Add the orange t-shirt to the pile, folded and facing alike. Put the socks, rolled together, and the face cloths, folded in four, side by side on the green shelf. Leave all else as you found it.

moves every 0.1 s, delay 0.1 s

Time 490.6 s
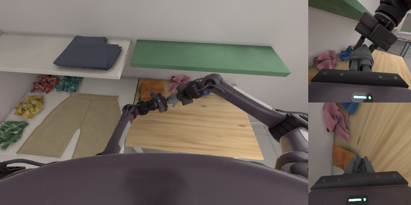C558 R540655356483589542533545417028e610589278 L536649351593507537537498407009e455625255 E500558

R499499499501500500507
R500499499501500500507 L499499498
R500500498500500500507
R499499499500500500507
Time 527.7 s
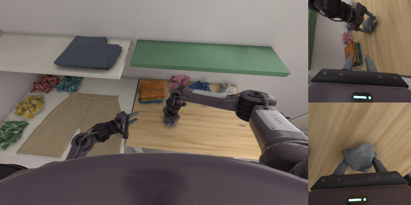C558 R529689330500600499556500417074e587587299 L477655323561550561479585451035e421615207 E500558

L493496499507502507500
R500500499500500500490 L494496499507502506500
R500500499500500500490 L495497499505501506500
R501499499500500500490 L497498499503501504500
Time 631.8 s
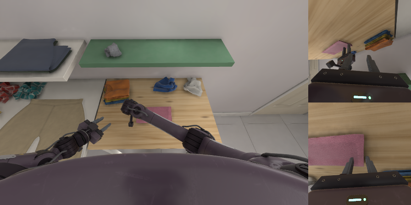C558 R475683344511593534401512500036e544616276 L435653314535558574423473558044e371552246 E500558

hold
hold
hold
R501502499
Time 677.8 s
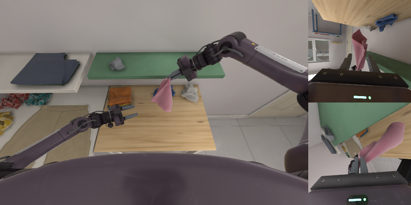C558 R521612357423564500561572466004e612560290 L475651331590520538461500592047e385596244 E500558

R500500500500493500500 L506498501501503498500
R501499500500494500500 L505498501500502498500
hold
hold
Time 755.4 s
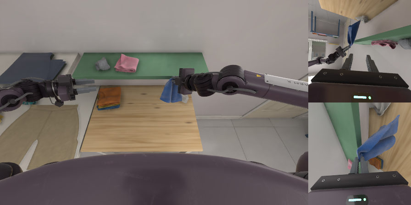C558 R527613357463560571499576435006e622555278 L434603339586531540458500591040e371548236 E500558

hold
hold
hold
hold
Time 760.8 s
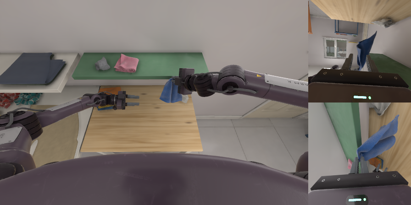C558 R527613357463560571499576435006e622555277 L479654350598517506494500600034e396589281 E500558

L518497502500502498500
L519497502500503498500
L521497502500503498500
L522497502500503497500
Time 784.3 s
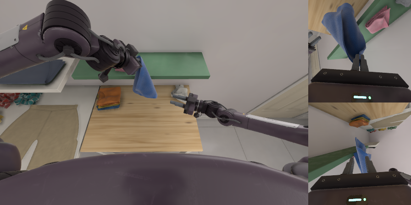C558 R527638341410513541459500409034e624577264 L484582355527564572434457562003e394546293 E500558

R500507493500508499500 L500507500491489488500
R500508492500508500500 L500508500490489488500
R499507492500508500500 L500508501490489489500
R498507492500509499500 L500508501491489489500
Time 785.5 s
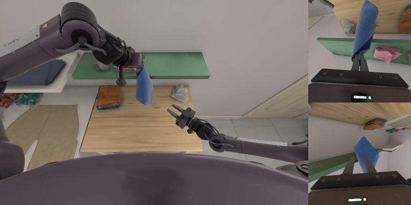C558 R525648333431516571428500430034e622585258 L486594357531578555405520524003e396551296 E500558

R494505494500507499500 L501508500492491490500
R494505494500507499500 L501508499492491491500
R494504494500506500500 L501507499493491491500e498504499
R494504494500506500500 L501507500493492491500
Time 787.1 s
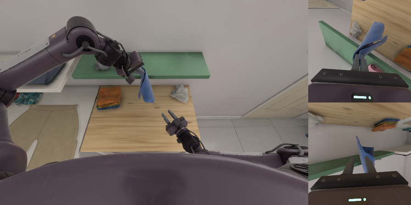C558 R519653328451518585413500450034e613599256 L487603358541580544416552483003e394559294 E500558

R499499500
R498500500 L501499498
hold
hold
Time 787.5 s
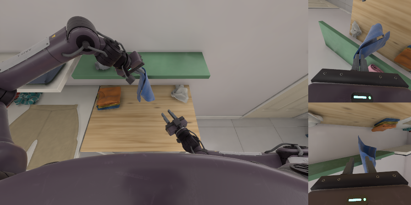C558 R518653328451518585413500450034e613600257 L488603358541580544416552483003e395559294 E500558

hold
hold
R500499499
hold
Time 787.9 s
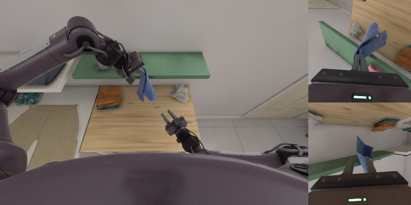C558 R518653328451518585413500450034e613600257 L488603358541580544416552483003e395559294 E500558

hold
hold
hold
hold
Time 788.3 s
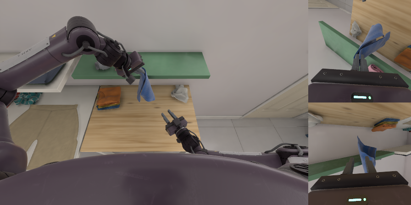C558 R518653328451518585413500450034e613600257 L488603358541580544416552483003e395559294 E500558

hold
hold
hold
hold
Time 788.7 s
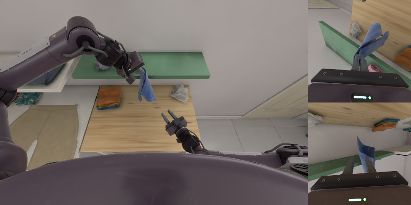C558 R518653328451518585413500450034e613600257 L488603358541580544416552483003e395559294 E500558

hold
hold
hold
hold
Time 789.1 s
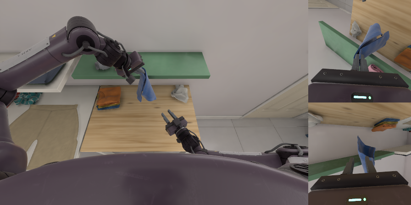C558 R518653328451518585413500450034e613600257 L488603358541580544416552483003e395559294 E500558

hold
hold
hold
hold
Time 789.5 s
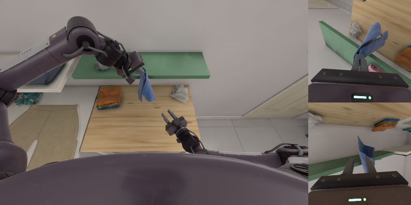C558 R518653328451518585413500450034e613600257 L488603358541580544416552483003e395559294 E500558

hold
hold
hold
hold
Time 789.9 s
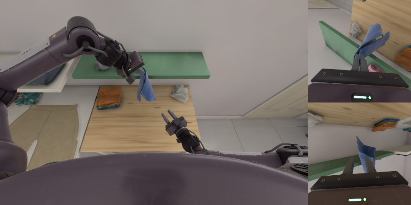C558 R518653328451518585413500450034e613600257 L488603358541580544416552483003e395559294 E500558

hold
hold
hold
hold
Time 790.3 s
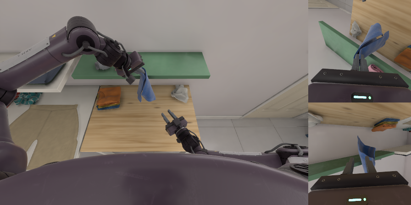C558 R518653328451518585413500450034e613600257 L488603358541580544416552483003e395559294 E500558

hold
hold
hold
hold
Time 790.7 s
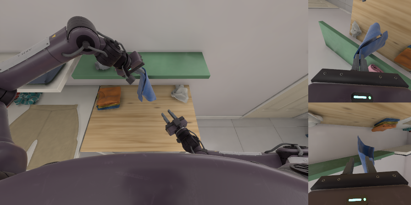C558 R518653328451518585413500450034e613600257 L488603358541580544416552483003e395559294 E500558

hold
hold
hold
hold
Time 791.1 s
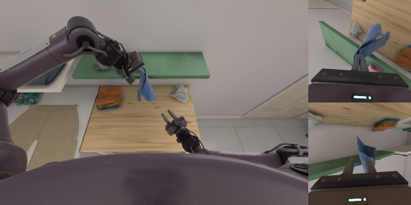C558 R518653328451518585413500450034e613600257 L488603358541580544416552483003e395559294 E500558

hold
hold
hold
hold
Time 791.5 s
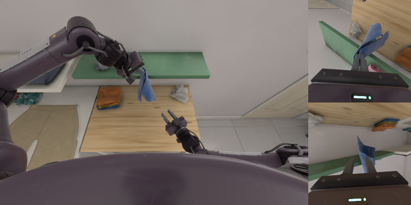C558 R518653328451518585413500450034e613600257 L488603358541580544416552483003e395559294 E500558

hold
hold
hold
hold
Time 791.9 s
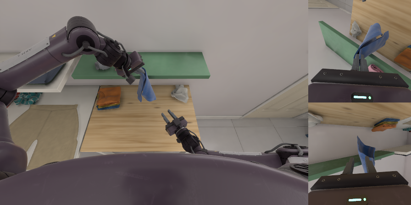C558 R518653328451518585413500450034e613600257 L488603358541580544416552483003e395559294 E500558

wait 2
R501499500501499500500 L500499499503505503500
R502499500501498500500 L500499499506511506500
R503500501500497500500 L500499499507514508500
R502500501500497500500 L500499499508516509500
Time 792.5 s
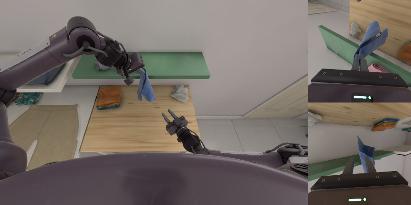C558 R519653329449517584414500448034e614599257 L488603358541580544412547495003e395558294 E500558

R503499502500497500500 L500499498509518510500
R503499502500497500500 L499499498510519510500
R503499502501496500500 L499499499511521511500
R503499501501496501500 L500500499512522513500
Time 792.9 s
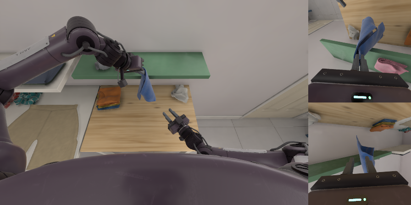C558 R520653330445517582417500444034e615596257 L487603358541580544409532526003e394557294 E500558

R504499502500496501500 L500499499512523513500
R505499503500496500500 L500499498512525514500e501492501
R504499503501495500500 L500499498513526515500
R504500502501495500500 L500499498514527515500
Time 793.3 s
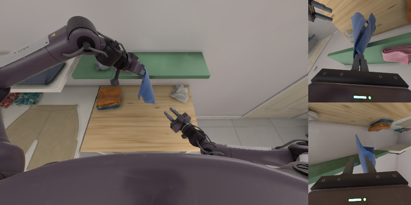C558 R522653332440516578421500439034e617594258 L487603358540580544421506561003e394555294 E500558

R505499503500495500500 L500499499514528515500
R504499503500495501500 L499499499515528516500
R504499503500495501500 L499499499515529516500
R505500503501495500500 L500499498515530516500e500491501
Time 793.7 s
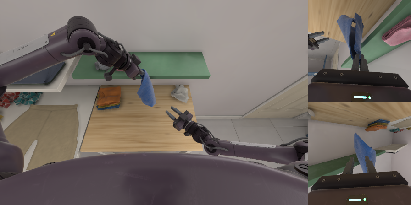C558 R524653333434515573426499433034e619591259 L487603358540580545456474586003e394553294 E500558

R505499504501495500500 L500499498515530517500
R504499503500495500500 L499499499516530517500
R505499503500494500500 L500500499516531517500
R505499503501494501500 L499499498516531517500
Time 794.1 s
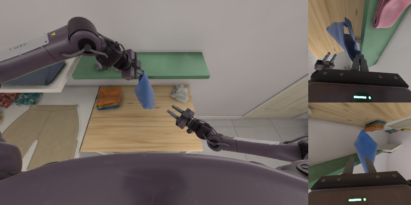C558 R526653335428515568431500428034e620588259 L487603358541580544507449586003e393550293 E500558

R505500504501495501500 L499499498516531517500
R504499504500495500500 L499499499516531517500
R504499503500495500500 L500499499516531517500e502491501
R505499503501495500500 L499500499516531518500
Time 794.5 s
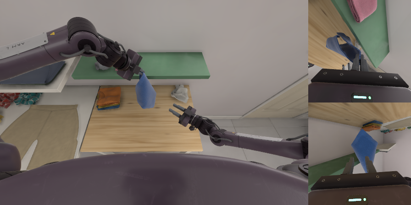C558 R529653337423514562437499422034e621587261 L488603358541580544556440556003e393548293 E500558

R505499504501494500500 L499499498516530517500
R504499504500494500500 L500499498515530516500
R504499503500495501500 L499499499515530517500
R504499503501495501500 L499499499515529516500
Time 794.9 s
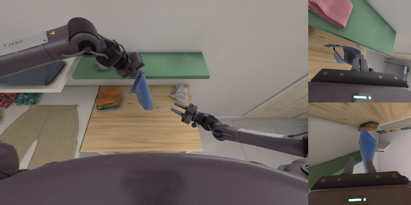C558 R531653339418513555444500417034e621585262 L487603358541580544587451509003e393545293 E500558

R504499503501495500500 L500499498514528515500
R504499503500496500500 L500499498514527515500e503491501
R504499503500496500500 L499499499514526515500
R503499502501495500500 L499499499513525514500
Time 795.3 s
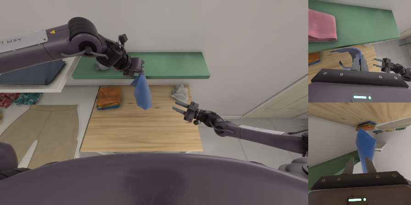C558 R533653341414512550450500413034e621585263 L487603358540580544590475463003e394542292 E500558

R503499502501496500500 L500499498512524513500
R503499502500496500500 L499500498512523513500
R503499503500496500500 L499499498511522512500
R502499502500496501500 L499499499510520511500
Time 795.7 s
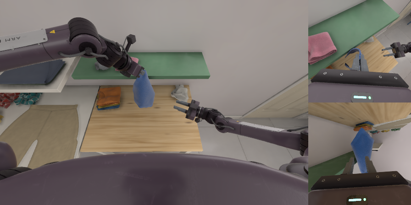C558 R534653342411511544456500410034e620584265 L487603358540580545572502431003e394539292 E500558

R502500501500497501500 L500499499509519510500
R502499501501497500500 L500499498509517509500
R502499501 L499499498508515509500
R502499501500498500500 L499499499507513507500
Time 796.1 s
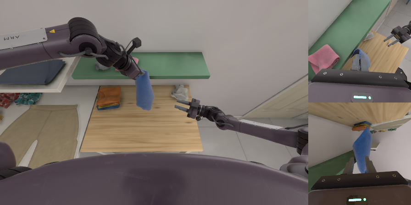C558 R536653344409510539461501408034e619585266 L488603358541580544549522416003e394538292 E500558

L499499499504507504500
hold
hold
hold
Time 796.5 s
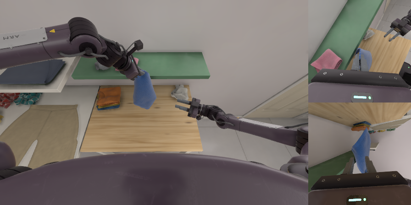C558 R536653344408510538462500408034e619585267 L487603358540580545540528413003e394537292 E500558

L499499498500501500500
hold
R499499498
hold
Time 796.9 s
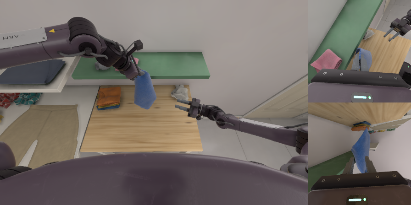C558 R536653344408510538462500408034e619585267 L487603358541580544540528413003e394537292 E500558

hold
hold
hold
hold
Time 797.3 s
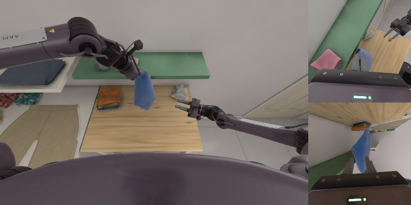C558 R536653344408510538462500408034e619585267 L487603358541580544540528413003e394537292 E500558

hold
hold
hold
hold
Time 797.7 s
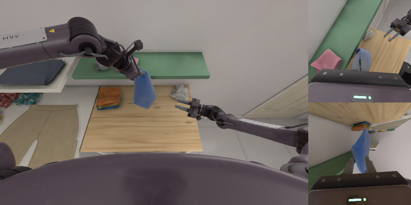C558 R536653344408510538462500408034e619585267 L487603358541580544540528413003e394537292 E500558

hold
hold
hold
hold
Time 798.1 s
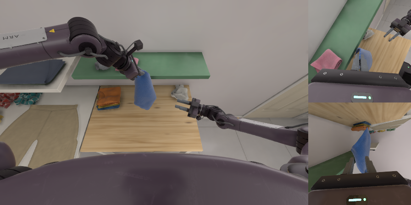C558 R536653344408510538462500408034e619585267 L487603358541580544540528413003e394537292 E500558

hold
hold
hold
hold
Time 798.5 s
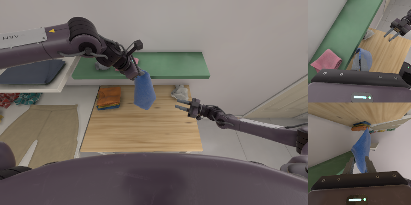C558 R536653344408510538462500408034e619585267 L487603358541580544540528413003e394537292 E500558

hold
hold
hold
hold
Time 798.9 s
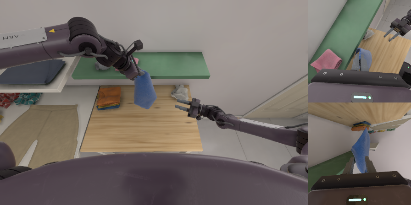C558 R536653344408510538462500408034e619585267 L487603358541580544540528413003e394537292 E500558

hold
hold
hold
hold
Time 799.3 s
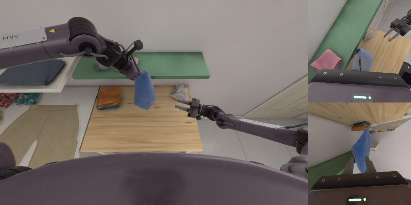C558 R536653344408510538462500408034e619585267 L487603358541580544540528413003e394537292 E500558

L498499498501500503500
L497499498501500506500
L496500497501501509500e513488508
L496500497501501510500
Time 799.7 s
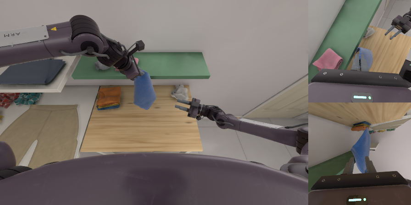C558 R536653344408510538462500408034e619585267 L487603358536582545538531413003e395536293 E500558

L495500497501501511500
L494500497501501512500
L494499497501501513500
L494500496501501514500
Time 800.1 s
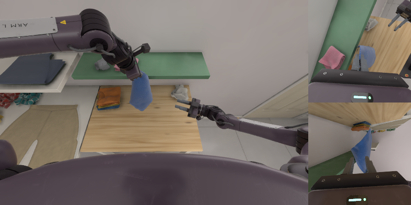C558 R536653344408510538462500408034e619585267 L485603357522586545530538413003e401531296 E500558

L494500496501501514500
L494500496501501515500
L493500496501501515500
L493500496502501514500e528483506
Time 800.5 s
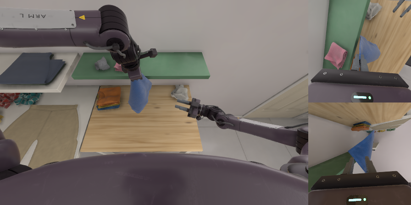C558 R536653344408510538462500408034e619585267 L482604356503589546520545413003e411525300 E500558

L493500496501501514500e531478503
L493499496501501514500e533478501
L494500496501501513500e533481500
L494500497501501512500e532483499
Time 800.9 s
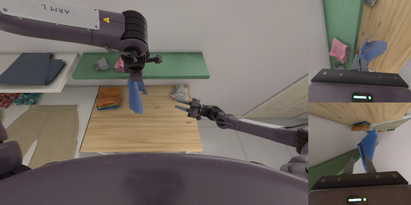C558 R536653344408510538462500408034e619585267 L480604355485587548509549413003e424516301 E500558

L494500497501501512500e531484497
L495500497501501510500e530487496
R498499499 L496499497501501509500e525490497
L496499497500501507500e520494498
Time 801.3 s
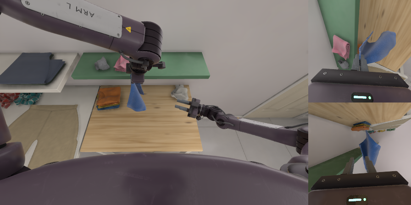C558 R536653344408510538462500408034e619585267 L478604354472582549499551414003e437509300 E500558

L497500498500501504500e511497499
hold
hold
hold
